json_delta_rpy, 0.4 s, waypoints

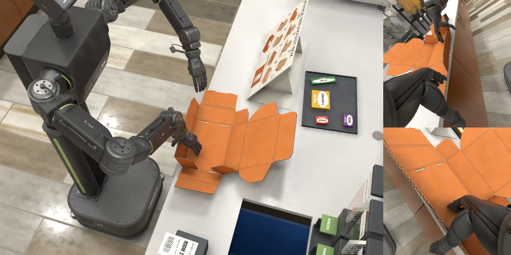R 456 -44 920, -29 -9 -95, 91 27 -31, 81, tips 13 -6 103, 18 88 105, 3 89 105, -11 90 102, -24 88 86. L 396 272 937, -3 3 -100, -58 82 4, 81, tips 13 11 103, 18 -89 104, 3 -90 105, -11 -90 102, -24 -88 86. Base. Camera 789 -849 2323, -20 53 -83, 95 30 -3

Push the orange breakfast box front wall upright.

{"right": {"position": {"x": -0.1, "y": -0.2, "z": -6.8}, "rotation": {"roll": -0.1, "pitch": 1.5, "yaw": 0.2}, "grip": 0.99, "thumb": {"thumb_x": 0.3, "thumb_y": -0.3, "thumb_z": 0.2}, "index": {"index_x": 0.0, "index_y": 1.6, "index_z": -0.1}, "middle": {"middle_x": 2.0, "middle_y": 20.0, "middle_z": -5.0}, "ring": {"ring_x": 0.0, "ring_y": 0.1, "ring_z": 0.0}, "little": {"little_x": 0.1, "little_y": 0.4, "little_z": -0.5}}, "left": {"position": {"x": -25.1, "y": -13.7, "z": -4.6}, "rotation": {"roll": -1.1, "pitch": -1.1, "yaw": 1.0}, "thumb": {"thumb_x": 0.2, "thumb_y": -0.4, "thumb_z": 0.0}, "index": {"index_x": 0.0, "index_y": 0.2, "index_z": 0.1}, "middle": {"middle_x": 0.5, "middle_y": 0.5, "middle_z": 0.0}, "ring": {"ring_x": 0.0, "ring_y": -0.1, "ring_z": 0.0}}}
